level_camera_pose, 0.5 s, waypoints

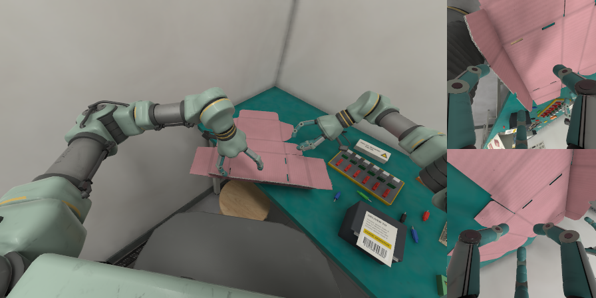R 300 495 455, -67 74 4, -73 -64 -23, 48, tips 0 -33 146, 27 16 146, -27 16 146. L 58 459 336, 34 94 6, -1 -6 100, 118, tips 0 67 147, 58 -33 147, -58 -34 147. Base. Head 9 49. Camera 1372, 0 76 65, 100 0 0
R575624364433574504427436477048t500500500i500500500m500500500 L514615334534594506499494600118t500500500i500500500m500500500 B500500500 E500500

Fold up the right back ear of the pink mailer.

R587632368423558527446418519052t500499500i502501500m498501500 L523625344505600501504499600118
